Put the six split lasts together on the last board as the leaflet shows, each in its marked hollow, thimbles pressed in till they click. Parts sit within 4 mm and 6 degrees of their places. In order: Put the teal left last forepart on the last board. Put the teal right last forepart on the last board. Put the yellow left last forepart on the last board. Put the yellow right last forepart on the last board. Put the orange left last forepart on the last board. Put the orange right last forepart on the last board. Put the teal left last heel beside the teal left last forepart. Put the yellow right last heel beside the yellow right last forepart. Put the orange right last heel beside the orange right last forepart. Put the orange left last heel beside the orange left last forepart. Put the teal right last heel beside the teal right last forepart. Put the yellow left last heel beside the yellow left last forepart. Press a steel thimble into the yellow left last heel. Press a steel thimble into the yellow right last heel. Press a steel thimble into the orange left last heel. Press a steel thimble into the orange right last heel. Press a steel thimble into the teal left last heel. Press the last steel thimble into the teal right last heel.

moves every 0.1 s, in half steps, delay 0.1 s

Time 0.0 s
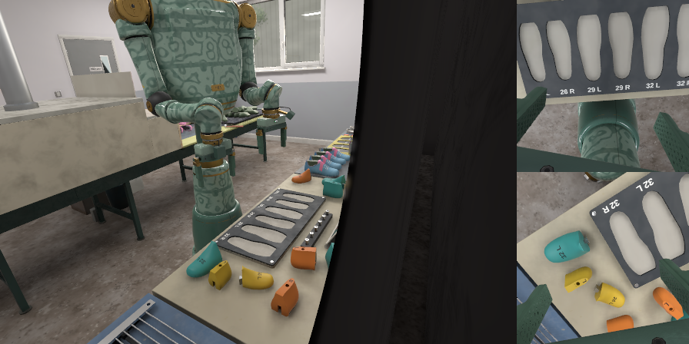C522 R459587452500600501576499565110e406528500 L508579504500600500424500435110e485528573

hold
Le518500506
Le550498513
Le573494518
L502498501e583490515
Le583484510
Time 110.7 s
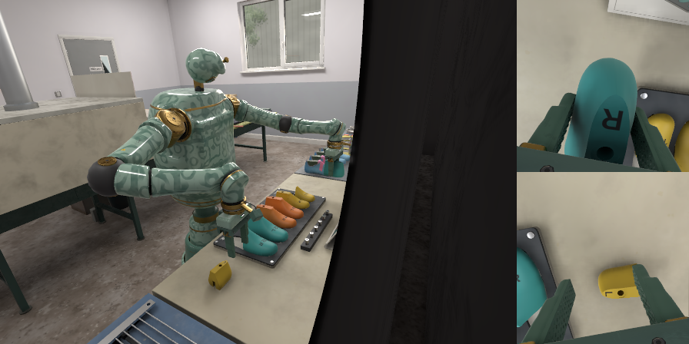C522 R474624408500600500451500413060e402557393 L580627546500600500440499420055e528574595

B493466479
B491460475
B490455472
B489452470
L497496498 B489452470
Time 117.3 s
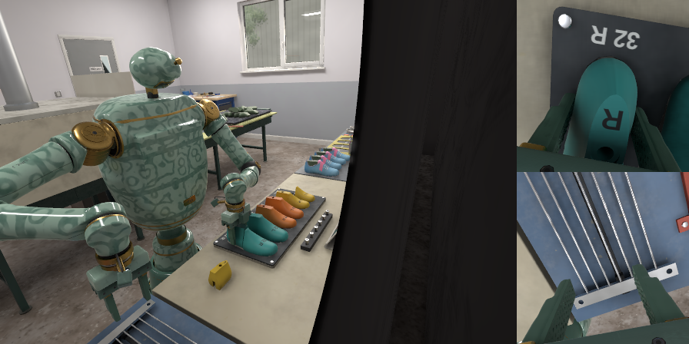C522 R418624362500600500434500425060e347557363 L471651458501600500559500581055e482609528

L499508502
L499506502
L500498500
hold
hold
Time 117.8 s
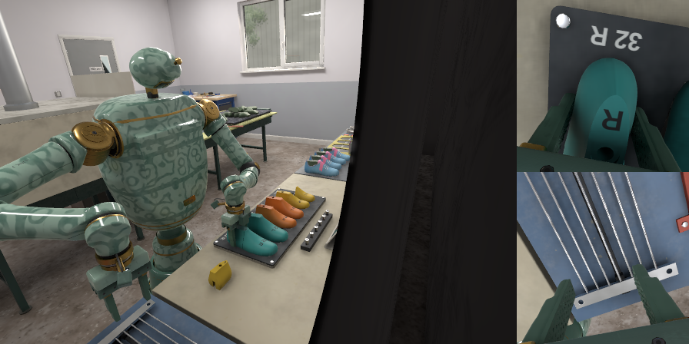C522 R418624362500600500434500425060e347557363 L471652458501600499559500581055e482609528

hold
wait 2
L499498502500500500510
L499496502
L500474500
L500446500
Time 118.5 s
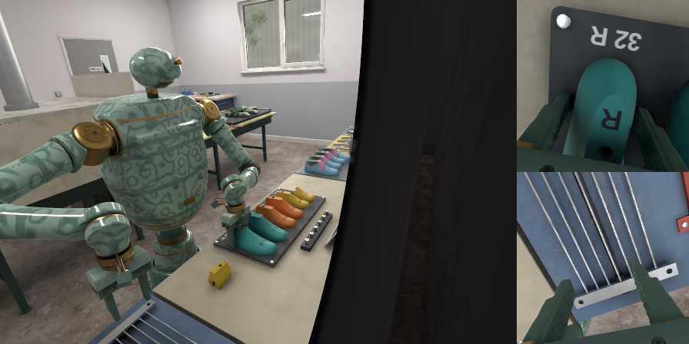C522 R418624362500600500434500425060e347557363 L471650458501600499559500581065e483609528

L500412497500496500500
L499394492500490500500e575422460
L495410472500466500500e570412444
L489442453502442501500
L486472441500428503500
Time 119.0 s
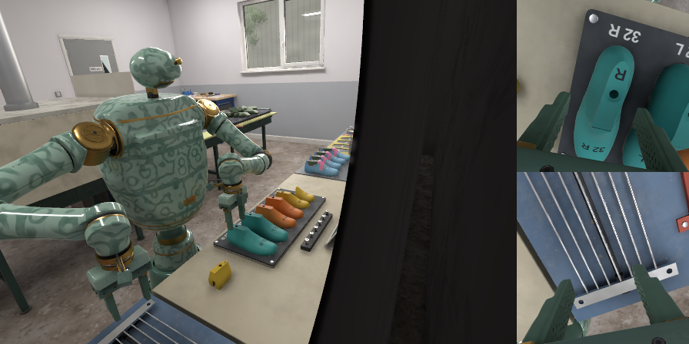C522 R418624362500600500434500425060e347557363 L470629452501600499539500592065e497592517

L487488439500426503497
L487496439499424502500e485482442
L487498439500426500500e481486444
L485500438500426500500e478486445
L485500438498426499500e477482447
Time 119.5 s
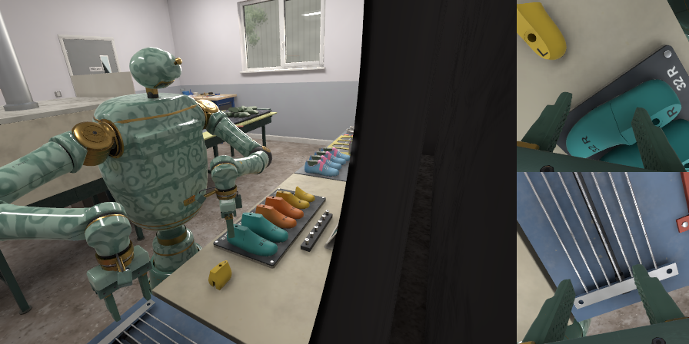C522 R418624362500600500434500425060e347557363 L466628436500600501473500596062e494586501

L487498439497426500500e474482450
L489500440497426500500e473484451
L486508444499430502500e468490455
L489516450500440500500e466498461
L492526467498460499500
